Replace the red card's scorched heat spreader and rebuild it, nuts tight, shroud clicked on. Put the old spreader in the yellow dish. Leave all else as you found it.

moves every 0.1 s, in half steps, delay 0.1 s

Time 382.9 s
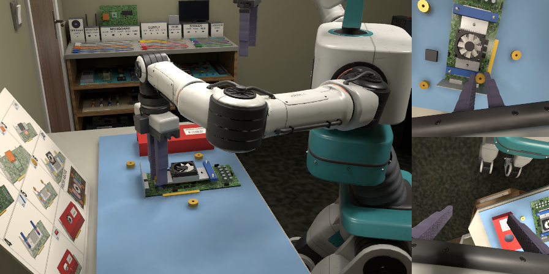C524 R531569558500600500474500403128e581515612 L473624463500600500536500407020e512559399

L503500501500610500500e500500500
L503500501500610500500
L502500499500610500500
L502500499500604500512
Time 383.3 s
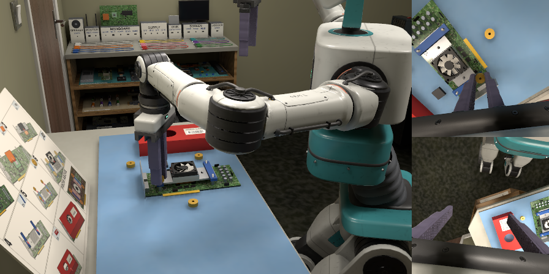C524 R531569558500600500474500403128e581515612 L473624463500600500454500411020e512560399

L502500499500564500500
L502500499500522500500
hold
hold
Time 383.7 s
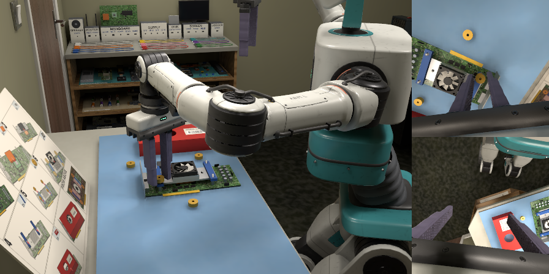C524 R531569558500600500474500403128e581515612 L474624463500600500430500428032e512561399

hold
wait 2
L500500500500452500500e502490499
L500500500500406500500
L500500500500392500500
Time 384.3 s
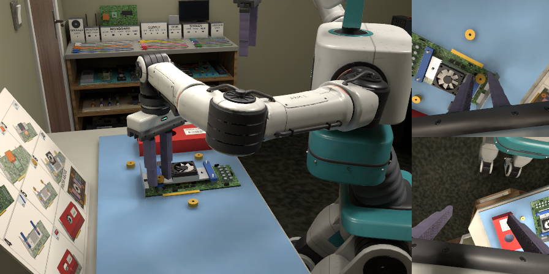C524 R531569558500600500474500403128e581515612 L473624463500600500451500413032e512560399

L500500500500390500500
L500500500500388500500
L500500500500390500500
L500500500500390500500e503492497
